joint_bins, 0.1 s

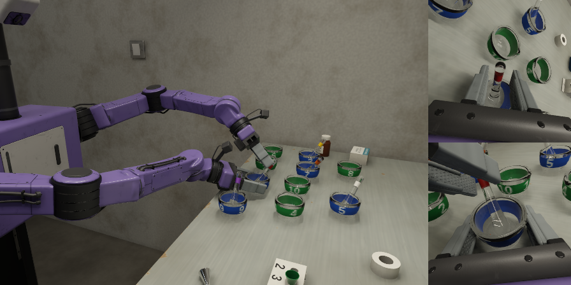R joints 84 -19 84 51 2 56 68, 658 251 32, 88 36 -31, 38 -93 0, 74. L joints 112 58 70 89 82 50 33, 684 280 85, 67 -29 -68, 6 -90 44, 36. Torso joints 553. Camera 734 -602 429, -23 92 -31, 97 24 1

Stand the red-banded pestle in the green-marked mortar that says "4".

128 128 128 128 128 128 128 190 128 128 128 128 128 128 128 97 128
